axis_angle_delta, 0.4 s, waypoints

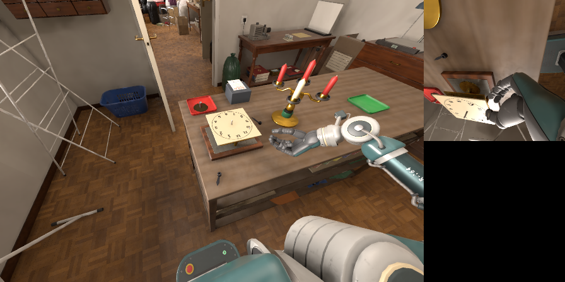R 378 -373 962, 74 66 -8, -10 0 -99, 19, tips 15 30 124, 23 63 126, 6 64 125, -10 40 66, -21 39 60. Base. Head -20 50. Camera 122 -32 1357, 60 -22 -77, -34 -94 0

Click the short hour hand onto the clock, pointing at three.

position: 0.0 0.0 0.0; rotation: 0.49 -0.87 0.10 0.1; gripper: 5.0; thumb: 0.0 -3.1 0.1; index: -0.4 3.4 0.1; middle: -0.1 -1.9 -3.2; ring: 0.0 0.0 -0.1; little: 0.0 0.0 0.0
base: 0.0 0.0 0.0
